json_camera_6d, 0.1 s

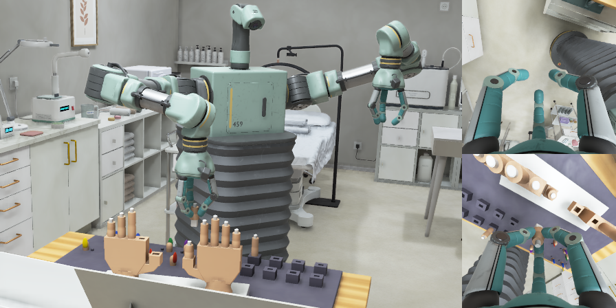R -89 137 1441, -3 97 22, -98 -7 18, 13, tips 0 -15 146, 11 7 146, -14 8 146. L 453 -102 1758, -4 98 22, -89 7 -46, 39, tips 0 27 147, 24 -14 147, -24 -14 147. Base. Camera 653, 4 -98 -22
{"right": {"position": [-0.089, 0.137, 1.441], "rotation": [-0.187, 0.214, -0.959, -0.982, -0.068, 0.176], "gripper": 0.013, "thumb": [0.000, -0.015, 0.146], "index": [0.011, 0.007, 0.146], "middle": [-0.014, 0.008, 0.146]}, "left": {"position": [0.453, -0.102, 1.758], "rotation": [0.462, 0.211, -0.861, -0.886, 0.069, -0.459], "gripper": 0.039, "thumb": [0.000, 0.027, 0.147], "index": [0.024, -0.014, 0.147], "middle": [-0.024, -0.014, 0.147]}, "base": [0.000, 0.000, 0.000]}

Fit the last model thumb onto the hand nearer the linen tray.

{"right": {"position": [-0.148, 0.146, 1.406], "rotation": [-0.161, 0.212, -0.964, -0.986, -0.069, 0.149], "gripper": 0.000, "thumb": [0.000, 0.006, 0.133], "index": [-0.015, -0.008, 0.127], "middle": [0.012, -0.009, 0.127]}, "left": {"position": [0.453, -0.102, 1.758], "rotation": [0.462, 0.211, -0.861, -0.886, 0.070, -0.458], "gripper": 0.040, "thumb": [0.000, 0.027, 0.147], "index": [0.024, -0.014, 0.147], "middle": [-0.024, -0.014, 0.147]}, "base": [0.000, 0.000, 0.000]}
